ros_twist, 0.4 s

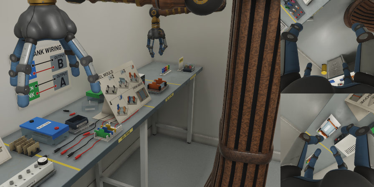R 447 -731 286, -5 -1 -100, 97 -22 -5, 40, tips 0 -30 179, 72 0 179, 0 30 179, -47 0 179. L 403 632 499, 0 0 -100, 0 -100 0, 195, tips 0 110 179, 110 0 179, 0 -110 179, -110 0 179. Base. Camera 29 1175 702, 26 -90 -35, -96 -27 -2

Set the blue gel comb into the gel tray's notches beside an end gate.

right_twist: {linear: {x: 0.034, y: 0.235, z: 0.018}, angular: {x: 0.01, y: -0.01, z: 0.00}}
right_gripper: {position: 0.041}
right_thumb: {thumb_x: 0.000, thumb_y: 0.000, thumb_z: 0.000}
right_index: {index_x: 0.000, index_y: 0.000, index_z: 0.000}
right_middle: {middle_x: 0.000, middle_y: 0.000, middle_z: 0.000}
right_ring: {ring_x: -0.012, ring_y: 0.000, ring_z: 0.000}
left_twist: {linear: {x: 0.000, y: 0.000, z: 0.000}, angular: {x: 0.00, y: 0.00, z: 0.00}}
left_gripper: {position: 0.195}
left_thumb: {thumb_x: 0.000, thumb_y: 0.000, thumb_z: 0.000}
left_index: {index_x: 0.000, index_y: 0.000, index_z: 0.000}
left_middle: {middle_x: 0.000, middle_y: 0.000, middle_z: 0.000}
left_ring: {ring_x: 0.000, ring_y: 0.000, ring_z: 0.000}
cmd_vel: {linear: {x: 0.000, y: 0.000}, angular: {z: 0.000}}
